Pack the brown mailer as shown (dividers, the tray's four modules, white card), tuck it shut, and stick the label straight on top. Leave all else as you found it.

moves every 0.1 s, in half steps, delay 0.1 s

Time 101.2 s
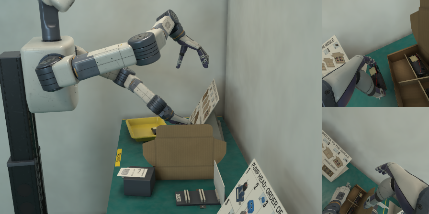C518 R532596680500600500599500513096t515488623i521606624m504606625r487607622l472604602e484563597 L528686683518598493404516477085t515502625i524402625m506401625r490458556l478458551e452625751

L539504416500530470500e514518450
L526502445501520479500e507512466
L512500476500510489500
L504500493
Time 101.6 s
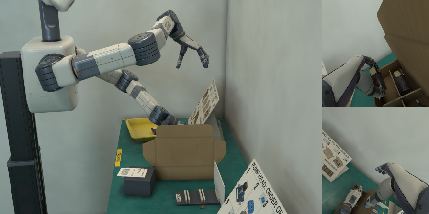C518 R532596680500600500599500513096t515488623i521606624m504606625r487607622l472604602e484562597 L537686665536593489407536499085t515502625i524402625m506401625r490458556l478458551e455628740

Lt502483501i499510502r500499499
hold
hold
hold
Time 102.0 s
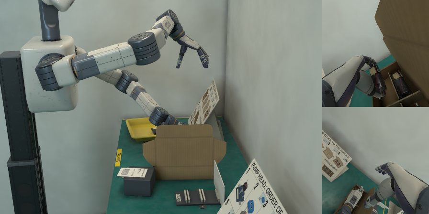C518 R531596680500600500599500513096t515488623i521606624m504606625r487607622l472604602e484562597 L537686664538592488408538500085t516502625i524402626m506401625r490457556l478458551e455629739

L500514500500500494500
L500526500498502490500
L500534500498502493500
L500536500t499483501
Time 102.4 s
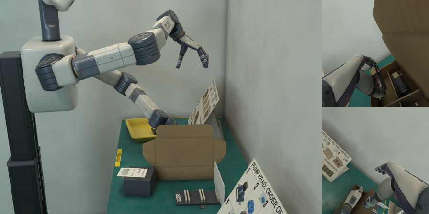C518 R531596680500600500599500513096t515488623i521606624m504606625r487607622l472604602e484562597 L538690664542590487409542500085t516502625i524402626m506402625r490457556l478458551e453632738

L493532499
L489524500500500506500
L492516500499500513500e508490500
L499514499499500518500
